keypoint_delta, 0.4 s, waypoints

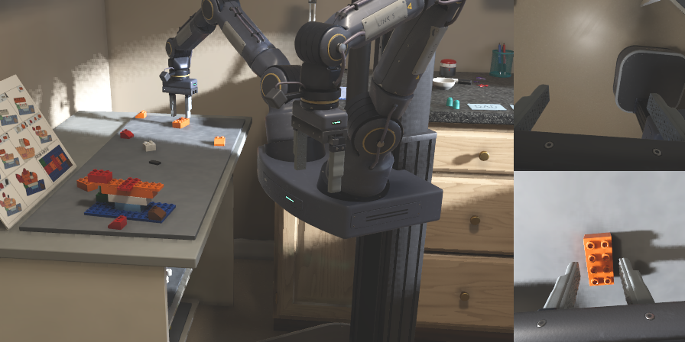R -253 577 2137, 0 100 0, -93 0 38, 43. L 107 390 1056, 0 100 0, -41 0 91, 110. Base. Camera 632, 0 34 94, 100 -1 0

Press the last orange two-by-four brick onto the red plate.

R500524499463500517537500487 L500500499
